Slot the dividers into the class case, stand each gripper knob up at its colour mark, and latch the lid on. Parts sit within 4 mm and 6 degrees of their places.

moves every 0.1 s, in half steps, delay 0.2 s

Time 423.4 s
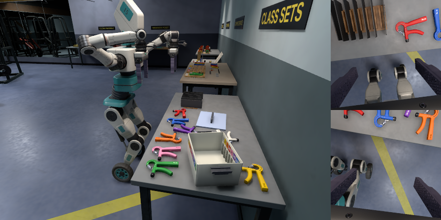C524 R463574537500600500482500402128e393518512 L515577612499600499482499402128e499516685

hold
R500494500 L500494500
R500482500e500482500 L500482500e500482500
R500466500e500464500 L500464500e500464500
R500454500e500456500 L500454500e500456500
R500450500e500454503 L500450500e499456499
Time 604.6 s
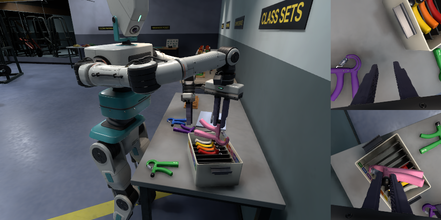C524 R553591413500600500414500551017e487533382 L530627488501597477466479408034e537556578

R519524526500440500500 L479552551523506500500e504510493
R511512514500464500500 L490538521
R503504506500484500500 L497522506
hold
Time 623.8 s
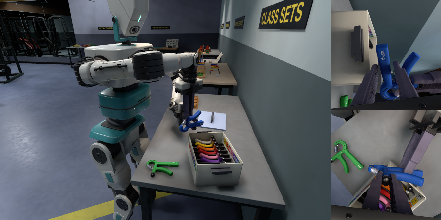C524 R526597450500600500580500560017e487524385 L537612457536497407509401506034e520578585

L491502525
L482502545
R500494500 L479502556
R499486501 L479502556500500503500
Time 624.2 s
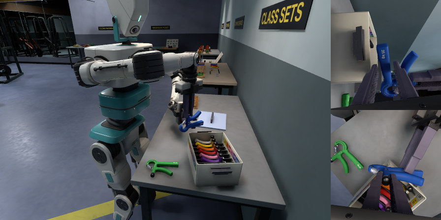C524 R526597450500600500580500560017e487524385 L535612461536498407509401506034e519577587

R501462499500498500500 L488500534503500511500
R501428496500494500500 L501500496504500524500
R509406486500480500500 L515500466505498537500
R519402473500460500500 L523500449508496545500e523504481
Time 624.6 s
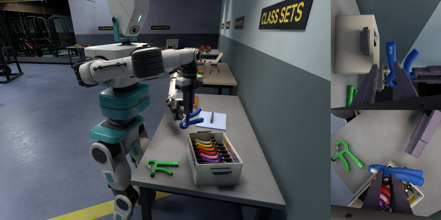C524 R526588449500600501579499562017e486520385 L533613469536503407518402504034e516569594

R527416465500442500500 L523498444511494548500e533504471
R533442457499428499500 L521496444509494547500e547496460
R537466452499420499500 L518498447508492548500e563480447
R542498448499414499500 L518500449511488551500e569472436
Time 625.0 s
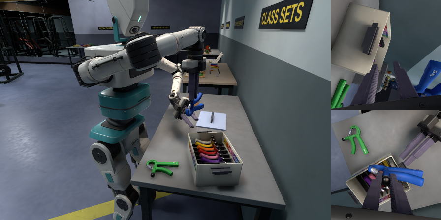C524 R531570442500600500547500588017e484515384 L537612457535521409551414500034e523570588

R543524444499410499500 L516502448512484553500e565472432
R542534443499408499500 L512502449513482551500
R542536445501408499500 L509500452512480550500
R543538447501406499500 L503502458512478550500
